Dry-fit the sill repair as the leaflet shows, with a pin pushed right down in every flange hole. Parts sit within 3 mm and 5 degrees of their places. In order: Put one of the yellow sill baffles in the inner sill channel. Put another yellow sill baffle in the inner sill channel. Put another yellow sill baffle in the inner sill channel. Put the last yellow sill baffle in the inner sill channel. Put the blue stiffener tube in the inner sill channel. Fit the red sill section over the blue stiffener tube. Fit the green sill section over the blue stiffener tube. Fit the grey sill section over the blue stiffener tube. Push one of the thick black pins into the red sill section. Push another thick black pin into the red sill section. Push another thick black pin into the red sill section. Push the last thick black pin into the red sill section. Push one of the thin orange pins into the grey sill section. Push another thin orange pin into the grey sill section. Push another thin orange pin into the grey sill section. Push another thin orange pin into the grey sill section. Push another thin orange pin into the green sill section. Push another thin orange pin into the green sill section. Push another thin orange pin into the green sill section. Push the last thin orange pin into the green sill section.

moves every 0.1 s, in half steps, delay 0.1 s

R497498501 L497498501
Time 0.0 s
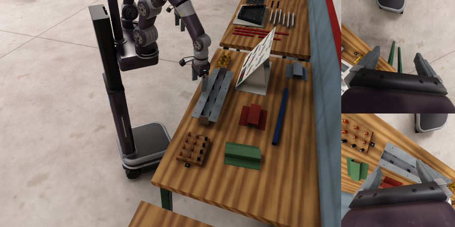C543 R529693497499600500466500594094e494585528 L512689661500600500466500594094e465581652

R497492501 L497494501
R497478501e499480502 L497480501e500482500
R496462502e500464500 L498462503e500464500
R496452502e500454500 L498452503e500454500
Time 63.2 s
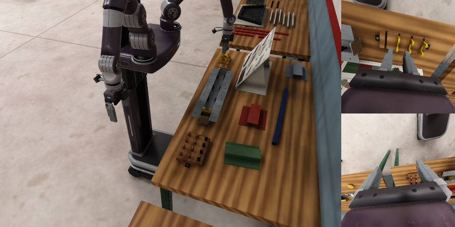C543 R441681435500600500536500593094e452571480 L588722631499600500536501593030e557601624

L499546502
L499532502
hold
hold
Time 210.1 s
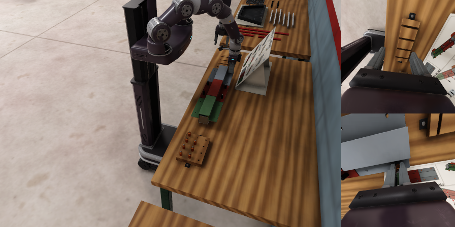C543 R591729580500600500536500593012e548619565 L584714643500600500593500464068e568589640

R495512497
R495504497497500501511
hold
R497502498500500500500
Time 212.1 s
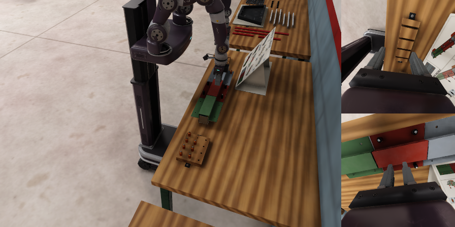C543 R560716528501600501536499593026e533593532 L583714643500600500593500464068e568589640

R429500384497498501500
R428500386
R427498383
R427500383
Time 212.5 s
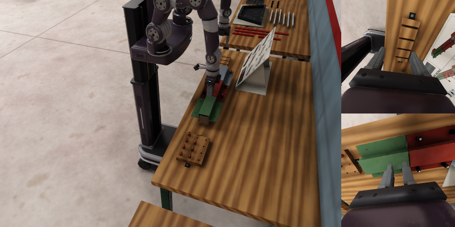C543 R545716504501600501535498594026e525592515 L583714643500600500593500464068e568589640

R428500386
R428500386496500502503
R428500386
R431502388
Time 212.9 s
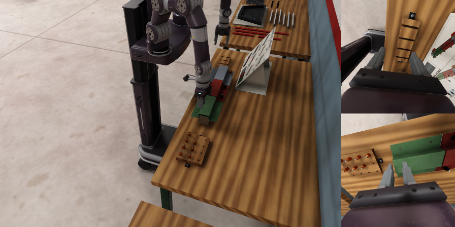C543 R530716480501600501535498594029e514593499 L583714643500600500593500464068e568589640

R439516402
R450534421
R467554451
R483562478
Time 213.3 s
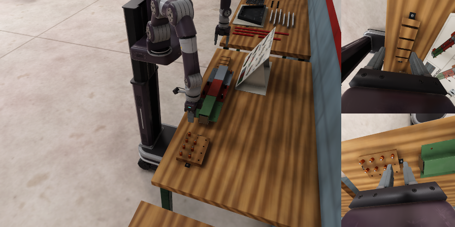C543 R517721458501600501535499594029e505602485 L583714643500600500593500464068e568589640

R493560493
R497550498
R497528501
hold
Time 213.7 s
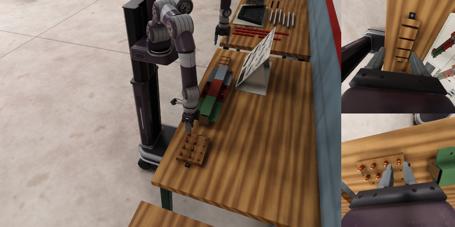C543 R516732456500600501535499594029e506610481 L583714643500600500593500464068e568589640

hold
hold
hold
hold
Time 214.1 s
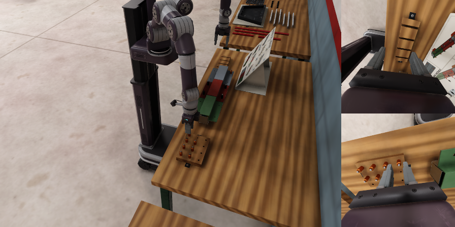C543 R516733457500600500535500594029e506611481 L583714643500600500593500464068e568589640

hold
R501498503
R500498504
hold
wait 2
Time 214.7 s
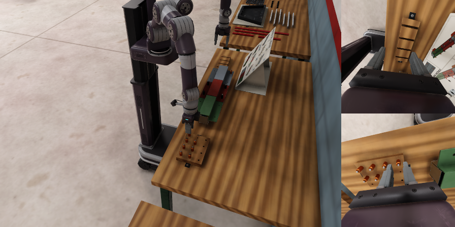C543 R516733457500600500535500594029e506611481 L583714643500600500593500464068e568589640

R501524503
R500546504500500500494
R500544504
R499526502
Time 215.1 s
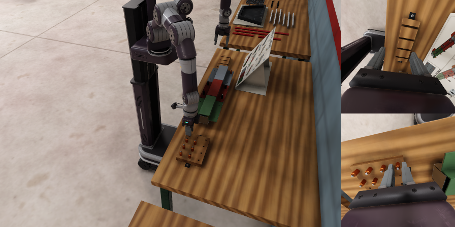C543 R516739458500600501535499594023e507615480 L583714643500600500593500464068e568589640

hold
R498500503498500499477
hold
hold
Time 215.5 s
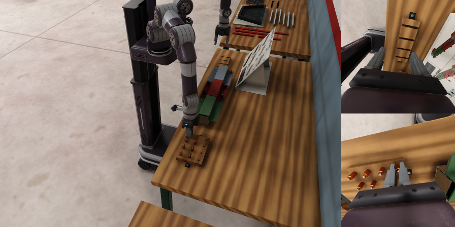C543 R516742457500600500535500594012e507618479 L583714643500600500593500464068e568589640

hold
R499494502
R499472502
R500442504
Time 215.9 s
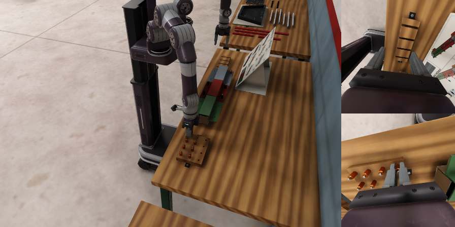C543 R516741457500600500535500594012e507618479 L583714643500600500593500464068e568589640

R504410519
R512394541
R525410573
R537440603
